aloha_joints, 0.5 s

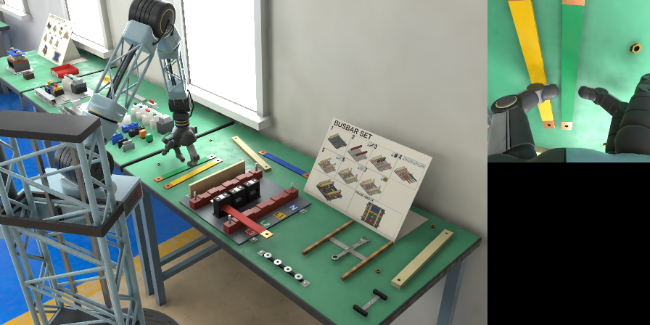R joints 29 37 21 120 -28 28 -40, 601 -110 25, -1 0 -100, 59 81 0, 33, tips 0 -29 158, 30 125 157, 0 27 160, -30 125 157. Torso joints 480. Base. Camera -1123 -823 1066, 84 23 -49, 24 -97 -4
[0.509, 0.649, 0.374, 2.098, -0.494, 0.487, -0.699, 0.21, 0.000, -0.029, 0.158, 0.030, 0.125, 0.157, 0.000, 0.027, 0.160, -0.030, 0.125, 0.157, 0.480, 0.000, 0.000, 0.000]

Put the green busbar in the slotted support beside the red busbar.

[0.483, 0.686, 0.341, 2.095, -0.518, 0.447, -0.678, 0.21, 0.000, -0.029, 0.157, 0.030, 0.125, 0.157, 0.000, 0.027, 0.160, -0.030, 0.125, 0.157, 0.480, 0.000, 0.000, 0.000]
